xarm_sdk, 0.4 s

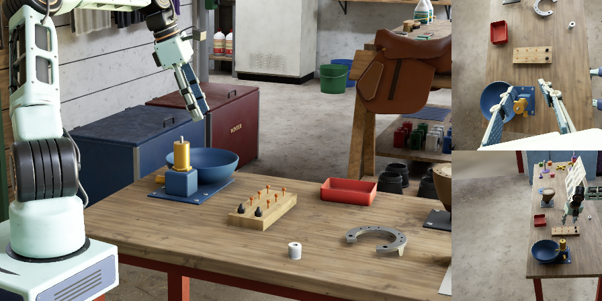R 601 52 1069, 19 -32 -93, -93 -37 -6, 60. Base. Camera -882 -935 1470, 82 50 -27, 52 -85 1
arm.set_servo_cartesian([600.7, 52.0, 1068.8, -176.1, -21.8, -69.6])
arm.set_gripper_position(372)
base.move(0.0, 0.0, 0.0)

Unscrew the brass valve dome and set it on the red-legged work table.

arm.set_servo_cartesian([636.8, 109.2, 1027.9, -178.6, -4.5, -71.4])
base.move(-0.1, -0.1, 0.0)
